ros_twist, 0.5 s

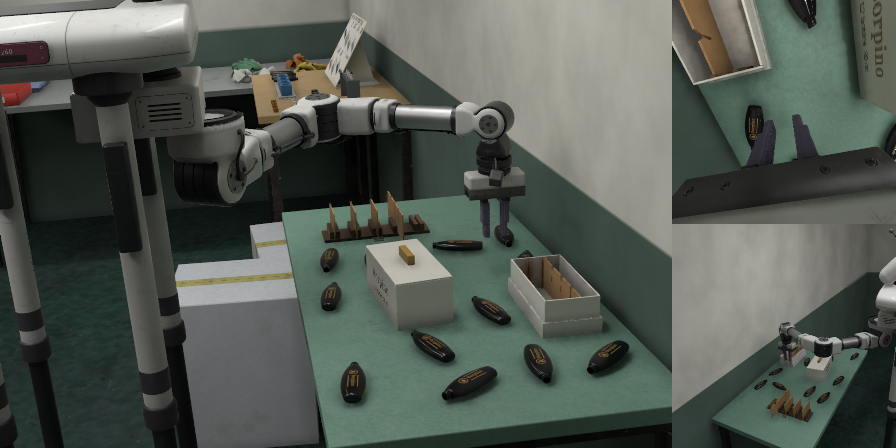R 782 113 106, 1 0 -100, -100 2 -1, 24. Base. Camera 305 -1492 708, 9 94 -33, 99 -12 -6

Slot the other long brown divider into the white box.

twist: {linear: {x: -0.108, y: 0.264, z: 0.004}, angular: {x: 0.00, y: 0.00, z: 0.00}}
gripper: {position: 0.024}
cmd_vel: {linear: {x: 0.000, y: 0.000}, angular: {z: 0.000}}
